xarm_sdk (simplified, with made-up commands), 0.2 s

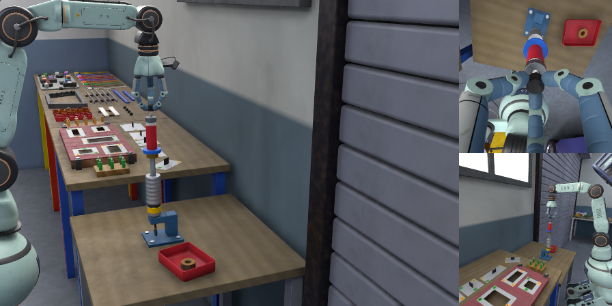R 398 -81 440, 0 0 -100, -51 -86 0, 17, tips 0 -17 146, 14 8 145, -14 8 146. Base. Camera -319 -1431 753, 57 77 -29, 80 -60 0
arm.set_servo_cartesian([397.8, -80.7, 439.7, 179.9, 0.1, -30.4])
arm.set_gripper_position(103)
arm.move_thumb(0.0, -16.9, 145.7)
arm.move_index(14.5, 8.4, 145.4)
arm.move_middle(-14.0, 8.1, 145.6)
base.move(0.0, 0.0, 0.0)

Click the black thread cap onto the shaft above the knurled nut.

arm.set_servo_cartesian([397.8, -80.7, 434.7, 179.9, 0.1, -30.4])
arm.set_gripper_position(14)
arm.move_thumb(0.0, -10.4, 143.2)
arm.move_index(6.0, 3.5, 141.4)
arm.move_middle(-5.5, 3.0, 141.4)
base.move(-0.1, 0.0, 0.0)
